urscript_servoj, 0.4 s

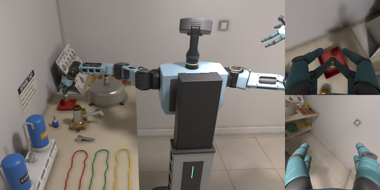R joints 92 121 -36 97 -48 95 -141, 264 -500 1353, 79 29 -53, 55 -72 42, 112, tips 19 -66 131, 19 66 131, -19 66 131, -19 -66 131. L joints 77 19 88 59 -67 -56 73, 456 755 947, 24 50 -83, 90 -44 0, 44, tips 18 30 131, 19 -30 131, -19 -10 130, -19 11 130. Torso joints 710. Base. Camera -1166 326 1808, 87 -6 -49, -7 -100 0
servoj([1.6079, 2.1201, -0.6232, 1.6913, -0.8360, 1.6501, -2.4683]) # right
rq_move(0) # right
set_thumb([0.019, -0.066, 0.131]) # right
set_index([0.019, 0.066, 0.131]) # right
set_middle([-0.019, 0.066, 0.131]) # right
set_ring([-0.019, -0.066, 0.131]) # right
servoj([1.3476, 0.3401, 1.5414, 1.0256, -1.1772, -0.9849, 1.2733]) # left
rq_move(156) # left
set_thumb([0.018, 0.030, 0.131]) # left
set_index([0.019, -0.030, 0.131]) # left
set_middle([-0.019, -0.010, 0.130]) # left
set_ring([-0.019, 0.011, 0.130]) # left
set_torso([0.710])
set_base([0.000, 0.000, 0.0000])

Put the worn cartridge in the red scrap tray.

servoj([1.6022, 2.1163, -0.6153, 1.6871, -0.8372, 1.6526, -2.4659]) # right
servoj([1.3389, 0.3483, 1.5875, 1.0019, -1.1861, -0.9435, 1.2668]) # left
set_thumb([0.019, 0.030, 0.131]) # left
set_middle([-0.019, -0.001, 0.127]) # left
set_ring([-0.019, 0.002, 0.127]) # left
set_torso([0.709])
set_base([0.000, 0.000, 0.0001])
